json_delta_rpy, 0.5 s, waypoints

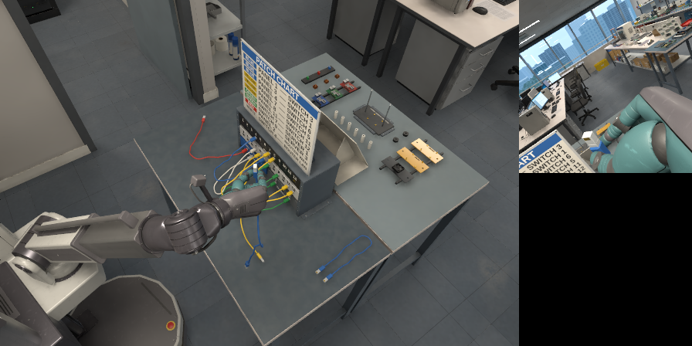R 491 -498 689, 75 56 -36, 59 -80 -1, 0, tips 16 41 122, 16 62 122, 7 33 70, -8 29 64, -17 31 56. Base. Camera 112 -854 1400, 44 40 -80, 67 -74 0

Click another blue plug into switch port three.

{"arm": {"position": {"x": -34.5, "y": -59.1, "z": 46.8}, "rotation": {"roll": 2.1, "pitch": -2.9, "yaw": -8.1}, "thumb": {"thumb_x": 3.0, "thumb_y": 16.2, "thumb_z": -7.1}, "index": {"index_x": 2.1, "index_y": -14.9, "index_z": -4.1}, "middle": {"middle_x": 0.4, "middle_y": -0.4, "middle_z": -0.4}, "ring": {"ring_x": -0.3, "ring_y": 0.2, "ring_z": -1.3}, "little": {"little_x": 0.7, "little_y": 0.0, "little_z": 0.7}}, "base": {"forward": 0.1, "left": 0.2, "turn_left": 0.0}}
